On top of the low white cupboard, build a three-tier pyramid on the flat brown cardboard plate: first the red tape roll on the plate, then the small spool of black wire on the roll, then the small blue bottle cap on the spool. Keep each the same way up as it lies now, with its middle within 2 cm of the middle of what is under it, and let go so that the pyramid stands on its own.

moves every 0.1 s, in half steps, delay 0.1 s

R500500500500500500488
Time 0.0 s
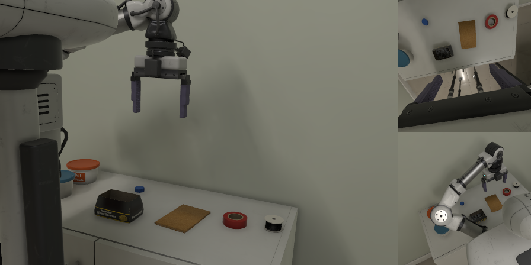C511 R479528450500600500593500462110e395502459

R504508500
R520522505500504500500
R538542509500508500500
R554560513500512500500
R565570514500516500500
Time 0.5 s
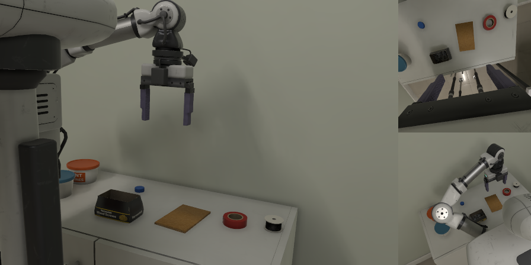C511 R484534451500600500591500459098e398504461

R568574515500520500500
R568574515501522498500e555528529
R568574515501522498500e557528525
R568572515501524498500e558534526
R568574515500524500500e561538525
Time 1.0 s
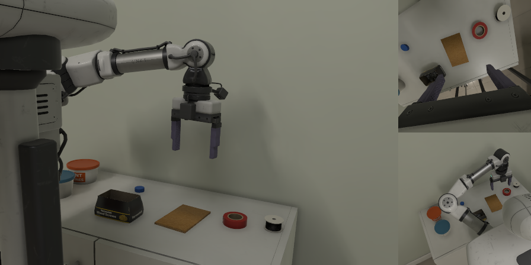C511 R502553455500600500582500443098e413511469

R568574515500524500500e563540522
R568574515501524498500e563540517
R565574516501522498500e559544515
R564578515501520498500e556542512
R556580514501516498500e549540508
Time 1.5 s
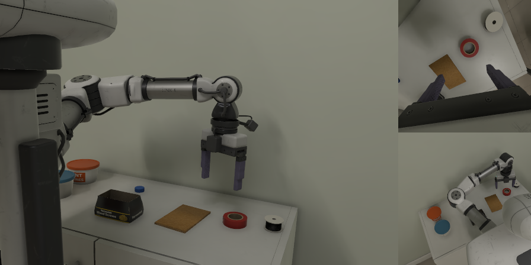C511 R519573459500600500568500427098e429521474

R544578510500514500500
R528564507500510500500
R514546503
R505526503
hold
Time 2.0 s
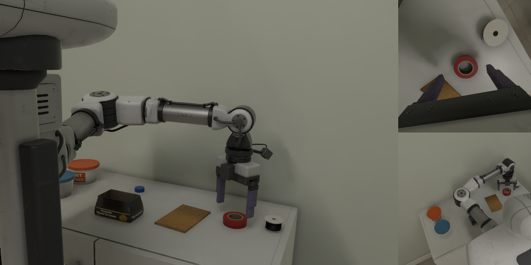C511 R528589461499600500561500421098e439531476

R500502500
hold
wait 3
R502498501
hold
hold
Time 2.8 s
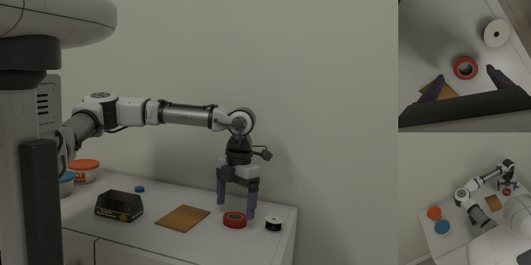C511 R528590461500600500562500421098e439532476

R500502500
R503512499
R505522498
R504526500
R503524499501502498460e502506501
R500520500501502498460
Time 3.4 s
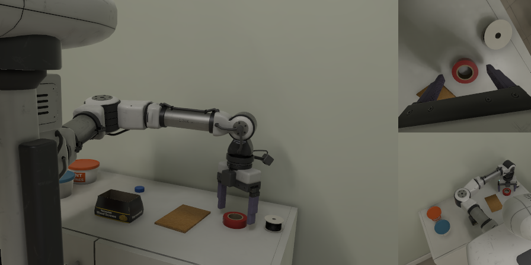C511 R529593461500600500562500421098e440534476

R500514500500500500460
R500508500
hold
hold
hold
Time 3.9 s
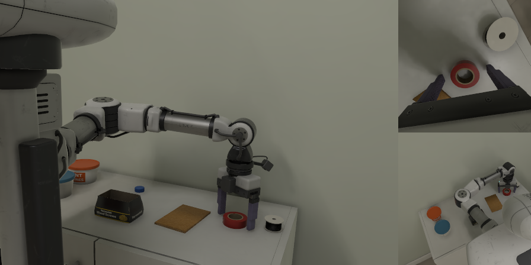C511 R529596461500600500561500421098e440535476

R500500500500500500472
hold
hold
hold
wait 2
R500482500498500499505
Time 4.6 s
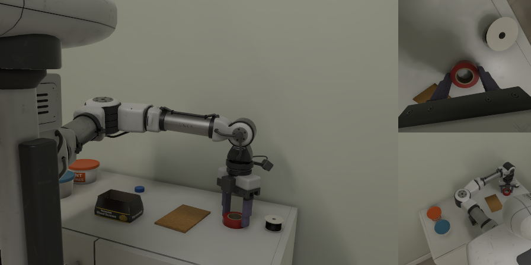C511 R529596461500600500561500421061e440535476

R497462501
R480442504
R462436506e462464497
R435448511e436470498
R418466513e414482498
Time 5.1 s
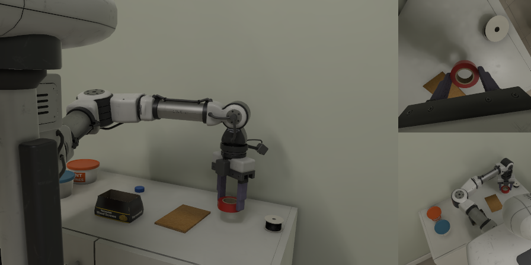C511 R523584462501600500561499421060e435530476

R408486515e406494496
R406500514e406500492
R414514512
R428522511
R452526508
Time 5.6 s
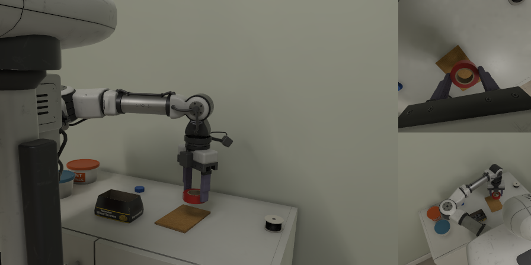C511 R500583465501600500561499421060e412529475

R476524504
R493516501
hold
hold
hold
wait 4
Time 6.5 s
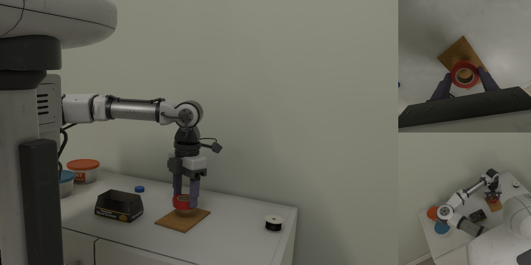C511 R496587466500600500561500421060e406532474

R501514498
R502528496
R500534496
R500530496e504510502
R499522497e500500500
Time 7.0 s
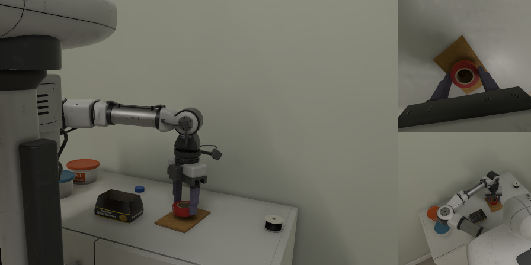C511 R496593466500600500561500421060e406534474

R500516500502500501525e502502501
R500510500e502502501
R500504500500500500500e502506501
Re500502500
hold
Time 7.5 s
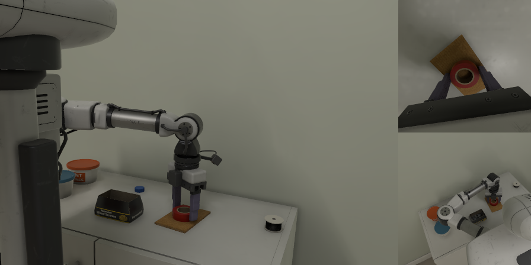C511 R496596466500600500561500421073e406535474

hold
hold
hold
R500480500
R504458500
R521438497
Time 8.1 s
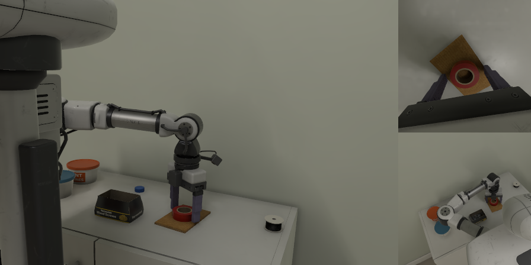C511 R496595466500600500561500421085e406534474

R542432492
R568446489e568466506
R588468485e592474507
R599488484e602486505
R602498483e604496502
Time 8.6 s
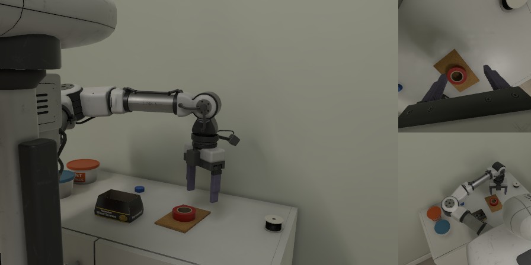C511 R509581463500600500561500421085e420527475

R602500483e602500496
R602500483e603502490
R602502483e601506485
R600506482e599506479
R592516485e589510477
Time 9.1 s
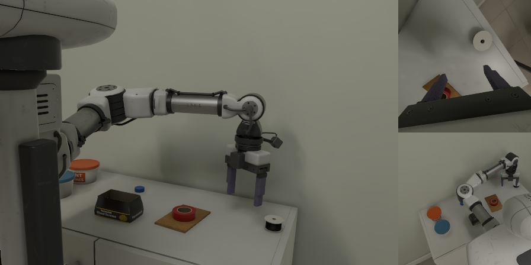C511 R536580459499600500561500421085e447527474

R579526488e573514478
R553530492e549520486
R527528495e523514494
R507518499e507508499
Re499506502
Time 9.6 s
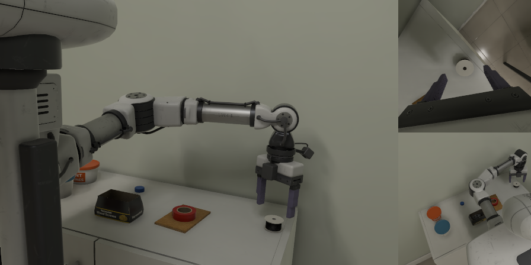C511 R553586456500600500561500421085e464530469

R500500500
hold
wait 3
R498500499
hold
hold
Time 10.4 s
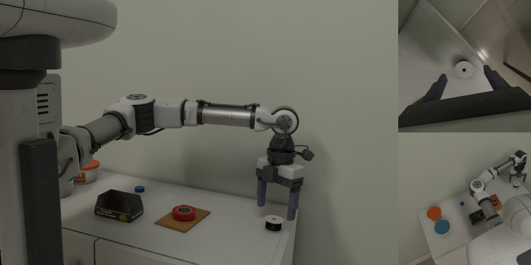C511 R553587456500600500561500421085e464531469

hold
R499516502
R498532504502500501500
R497540501
R498536499500500500460
R500528500500500500460
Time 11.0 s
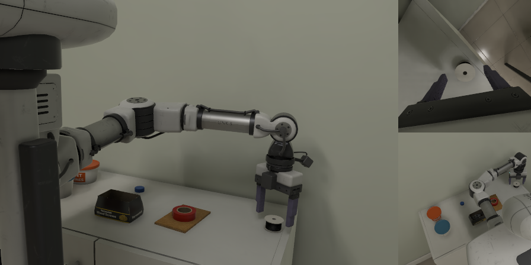C511 R553592456500600500561501421085e464534470

R499520502500500500460e500500500
R500510500500500500464e500498500
hold
hold
hold
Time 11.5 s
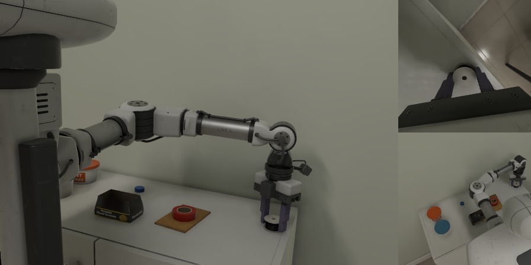C511 R552597456500600500561500421047e464535470

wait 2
R500480500500500500495
R497456501
R485430504
R468420507e467456504
R440430509e438458512
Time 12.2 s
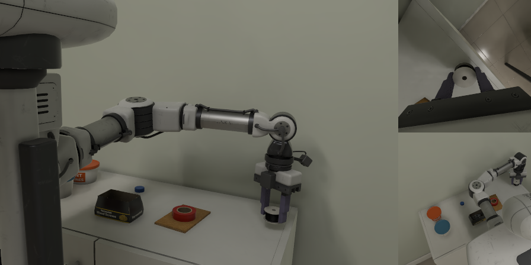C511 R551589456500600500561500421047e462532470

R419450512e418470518
R404474515e405484521
R398490517e397492519
R396498516e395500515
R396502518e394500508
